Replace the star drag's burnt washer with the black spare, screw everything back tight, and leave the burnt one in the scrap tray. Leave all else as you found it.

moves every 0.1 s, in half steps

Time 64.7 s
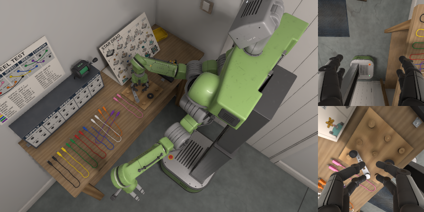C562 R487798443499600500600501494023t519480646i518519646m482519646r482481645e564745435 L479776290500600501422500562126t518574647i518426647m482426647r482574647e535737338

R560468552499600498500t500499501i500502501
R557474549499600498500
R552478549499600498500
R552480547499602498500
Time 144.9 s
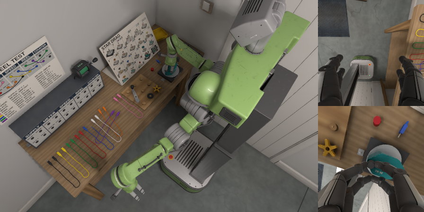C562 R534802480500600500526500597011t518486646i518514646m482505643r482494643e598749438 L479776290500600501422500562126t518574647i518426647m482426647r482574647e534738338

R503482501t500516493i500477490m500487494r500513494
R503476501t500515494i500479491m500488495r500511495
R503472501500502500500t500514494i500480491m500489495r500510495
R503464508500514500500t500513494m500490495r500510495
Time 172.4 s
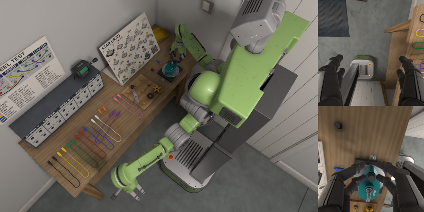C562 R547803505499600501582501443023t518480646i518519647m482520647r482480647e596755447 L479776290500600501422500562126t518574647i518426647m482426647r482574647e534738338

R514500486498618501500
R510500486498618501500t500503501i500496500m500495500r500505500
R506500483500620500500t500504501i500495500m500494500r500506500
R503498484499606498500t500505500i500495500m500494500r500506500
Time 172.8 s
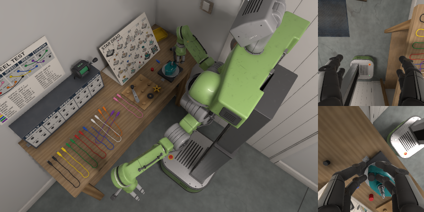C562 R549803501499600501510501401018t518482647i518517647m482517647r482483647e598758444 L479776290500600501422500562126t518574647i518426647m482426647r482574647e534738338

R502498489498568501500t500506500i500495500m500494500r500506500
R500500496498530501500t500503499i500496499m500494498r500505498
R502500499500504500500t500507497i500489495m500486494r500513494
R503500503500478500500t500512494i500482491m500478489r500521490
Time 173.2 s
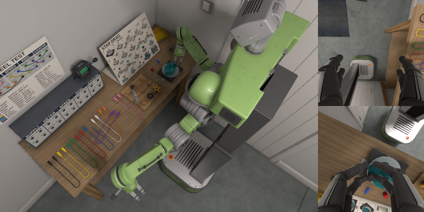C562 R549803500500600500479500402006t518488646i518510645m482515647r482485647e598759444 L479776290500600501422500562126t518574647i518426647m482426647r482574647e534738338

R503500509500434500500t500513493i500481490m500475487r500524488
R502498516500398500500t500509495i500488493m500476488
R498498518500384500500t500501499i500498499m500487494r500513494
R495498517500382500500t500494502i500507503m500496498r500504498
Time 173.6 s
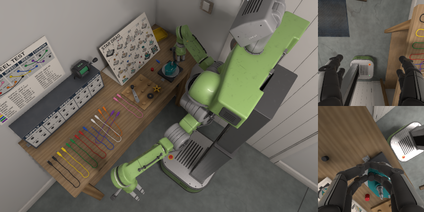C562 R548803503500600500541500409000t518493644i518504642m482514647r482486646e597757446 L479776290500600501422500562126t518574647i518426647m482426647r482574647e534738338

R493498515502380499500i500507503
R490498512503380501500t500497501i500505502m500494498r500506498
R486498507501382502500t500506498i500493497m500484494r500515494
R484498504500382500500t500513494i500482491m500476488r500524489
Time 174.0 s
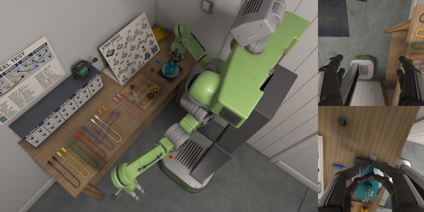C562 R546803505500600500596500472004t518489645i518509644m482515646r482486646e595754448 L479776290500600501422500562126t518574647i518426647m482426647r482574647e534738338

R485498499500382500500t500513494m500475488r500525488
R486498497501394502500t500508496i500488494m500476489r500523489
R492496496501432502500t500501499i500497498m500485494r500515494
R499496498500470500500t500492502i500509503m500498499r500502499
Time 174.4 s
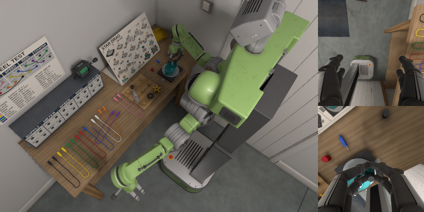C562 R543803505500600500592500539000t518493643i518504642m482514646r482486646e594751448 L479776290500600501422500562126t518574647i518426647m482426647r482574647e534738338

R502498499500496500500t500487503i500517504m500505500r500495500
R505498502500522500500i500516504m500506500r500495500
R511498502501566502500m500505500r500495500
R518500502501602502500i500504501
